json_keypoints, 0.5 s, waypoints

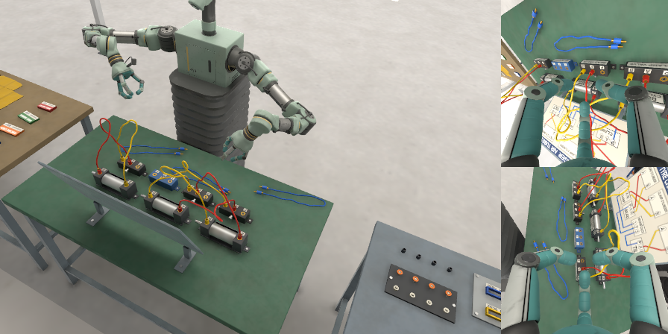R 413 -136 350, 32 69 -65, 91 -42 -1, 27, tips 0 -22 133, 18 11 133, -18 11 133. L 432 338 237, 19 -52 -83, -29 78 -55, 40, tips 0 28 147, 24 -14 147, -24 -14 147. Base. Camera 1343 840 1234, -64 -28 -71, -45 89 6
{"right": {"points": [375.2, -219.7, 427.9, 391.8, -126.7, 350.3, 434.2, -146.2, 350.1], "thumb": [0.0, -21.6, 132.5], "index": [18.3, 10.8, 132.6], "middle": [-18.3, 10.8, 132.8]}, "left": {"points": [409.6, 400.6, 336.6, 423.2, 361.6, 220.0, 440.6, 314.7, 253.1], "thumb": [0.0, 28.0, 146.9], "index": [24.3, -13.8, 146.6], "middle": [-24.3, -13.8, 146.9]}, "base": [0.0, 0.0, 0.000]}

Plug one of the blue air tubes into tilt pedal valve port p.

{"right": {"points": [372.6, -231.4, 426.7, 389.6, -137.9, 349.9, 431.7, -157.4, 349.5], "thumb": [0.0, -21.4, 133.0], "index": [18.2, 10.7, 132.6], "middle": [-18.1, 10.9, 132.9]}, "left": {"points": [407.2, 390.1, 341.3, 421.1, 352.0, 224.4, 438.4, 305.0, 257.1], "thumb": [0.0, 28.5, 146.8], "index": [24.3, -13.7, 146.6], "middle": [-24.2, -13.8, 146.9]}, "base": [-32.0, -120.1, 0.001]}
